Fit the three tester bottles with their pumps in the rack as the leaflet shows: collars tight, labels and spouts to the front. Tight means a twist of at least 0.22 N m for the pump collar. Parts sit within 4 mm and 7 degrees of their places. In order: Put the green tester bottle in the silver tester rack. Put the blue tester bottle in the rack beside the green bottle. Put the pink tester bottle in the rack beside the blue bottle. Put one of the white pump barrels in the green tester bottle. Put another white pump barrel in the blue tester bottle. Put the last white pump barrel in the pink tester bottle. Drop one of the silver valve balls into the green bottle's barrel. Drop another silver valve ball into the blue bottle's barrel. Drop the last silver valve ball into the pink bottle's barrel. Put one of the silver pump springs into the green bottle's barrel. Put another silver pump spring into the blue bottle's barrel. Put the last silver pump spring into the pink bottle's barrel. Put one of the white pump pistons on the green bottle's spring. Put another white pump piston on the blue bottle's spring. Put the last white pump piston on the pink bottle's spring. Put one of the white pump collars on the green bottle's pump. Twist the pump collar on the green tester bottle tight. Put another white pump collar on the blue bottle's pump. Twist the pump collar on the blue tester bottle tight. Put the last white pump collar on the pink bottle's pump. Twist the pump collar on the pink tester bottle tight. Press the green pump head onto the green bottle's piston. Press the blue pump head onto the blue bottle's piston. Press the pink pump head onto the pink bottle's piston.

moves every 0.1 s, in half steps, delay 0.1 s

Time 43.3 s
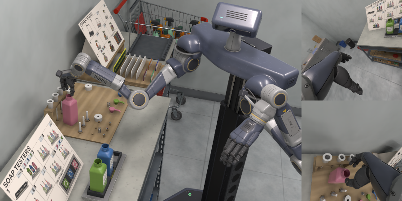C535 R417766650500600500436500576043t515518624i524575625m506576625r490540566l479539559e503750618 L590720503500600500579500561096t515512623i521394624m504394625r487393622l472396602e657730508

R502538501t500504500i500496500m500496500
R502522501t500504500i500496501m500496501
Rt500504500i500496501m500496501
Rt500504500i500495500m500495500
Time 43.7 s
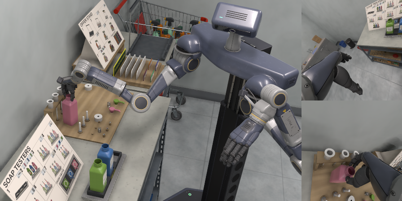C535 R418773650500600500435500576033t515523625i524570626m506571625r490540566l479539559e506754619 L590720503500600500579500561096t515512623i521394624m504394625r487393622l472396602e657730508

R501498504t500504500i500493500m501494500
Rt500500499i500498500m501494500
Rt500501500i500498500m500499500
Rt501510498i499495498m499498498r500500499
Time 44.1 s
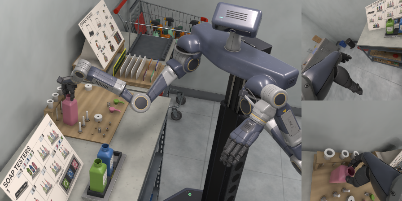C535 R418773650500600500435500576028t515523625i524567626m507565626r490540566l479539559e506754619 L590720503500600500579500561096t515512623i521394624m504394625r487393622l472396602e657730508

Rt501519496i499492497m499495497r500500497l500500498
Rt502523493i498489496m500491496l501500497
Rt502521494r500500497
Rr500500497l501501497
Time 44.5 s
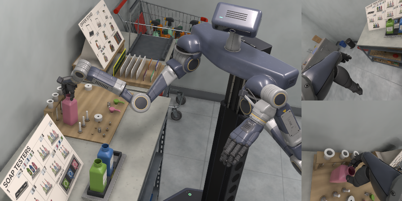C535 R418773650500600500435500576024t515527624i524566625m506566625r490540563l479539557e506754619 L590720503500600500579500561096t515512623i521394624m504394625r487393622l472396602e657730508

Rr500500497
R502492501r500500497l500500498
R502462501500492500500r500500497l500500498
R508430498500480500500e490472486
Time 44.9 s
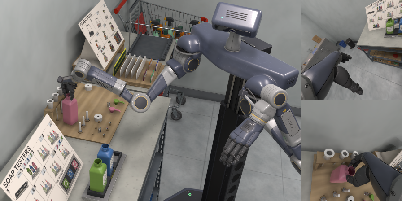C535 R418772650500600500435500576025t515526624i524566625m506565625r490540560l479540554e505754619 L590720503500600500579500561096t515512623i521394624m504394625r487393622l472396602e657730508

R526412490500458500500
R547410482500438500500r500501498l500501498
R560426476500428500500
R566448470500424500500
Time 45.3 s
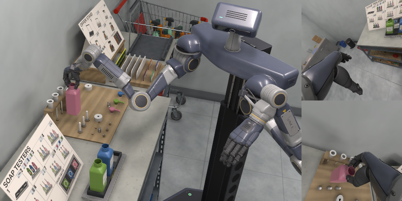C535 R425753647500600500412499547024t515526624i524566625m506565625r490541557l479540552e505750615 L590720503500600500579500561096t515512623i521394624m504394625r487393622l472396602e657730508

R566466468500422500500r499501499l500501499
R563476467499422498500
R561484465499422498500
R558490464499424498500
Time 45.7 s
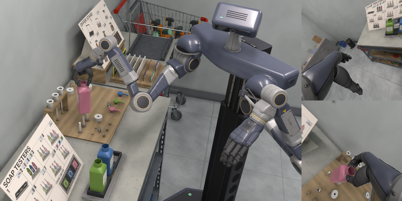C535 R439745639499600501401499490024t515526624i524566625m506565625r490542556l478542551e507750613 L590720503500600500579500561096t515512623i521394624m504394625r487393622l472396602e657730508

R554494465499426498500e499474482
R550494464499426498500e511414432
R550498458499426498500e528366404
R550502452499424498500e536354418
